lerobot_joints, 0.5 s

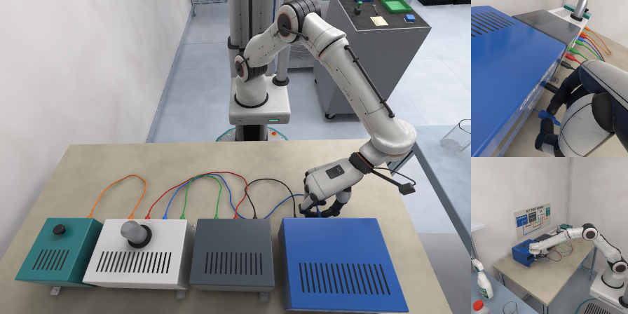R joints -33 37 79 -74 92 110, 701 197 895, 28 -7 -96, 12 -99 10, 0, tips 27 51 154, 26 80 157, 9 65 88, -15 61 79, -31 60 72. Torso joints 427. Base. Camera 955 -2 1564, -58 -7 -81, -3 100 -6
{"j1.pos": -32.8, "j2.pos": 37.3, "j3.pos": 79.2, "j4.pos": -73.8, "j5.pos": 91.8, "j6.pos": 109.6, "grip.pos": 0, "thumb_x.pos": 27.2, "thumb_y.pos": 51.2, "thumb_z.pos": 154.4, "index_x.pos": 25.8, "index_y.pos": 80.0, "index_z.pos": 156.5, "middle_x.pos": 9.5, "middle_y.pos": 64.5, "middle_z.pos": 88.3, "ring_x.pos": -14.8, "ring_y.pos": 61.4, "ring_z.pos": 79.0, "little_x.pos": -31.5, "little_y.pos": 59.9, "little_z.pos": 71.7, "t1.pos": 426.8, "forward.pos": 0.0, "left.pos": 0.0, "turn_left.pos": 0.0}

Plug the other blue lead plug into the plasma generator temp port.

{"j1.pos": -32.5, "j2.pos": 37.6, "j3.pos": 78.8, "j4.pos": -73.8, "j5.pos": 91.7, "j6.pos": 109.4, "grip.pos": 0, "thumb_x.pos": 28.4, "thumb_y.pos": 64.5, "thumb_z.pos": 148.1, "index_x.pos": 28.1, "index_y.pos": 68.2, "index_z.pos": 149.9, "middle_x.pos": 9.4, "middle_y.pos": 64.5, "middle_z.pos": 89.3, "ring_x.pos": -15.1, "ring_y.pos": 61.7, "ring_z.pos": 78.5, "little_x.pos": -30.7, "little_y.pos": 60.0, "little_z.pos": 71.9, "t1.pos": 426.8, "forward.pos": 0.0, "left.pos": 0.0, "turn_left.pos": 0.0}
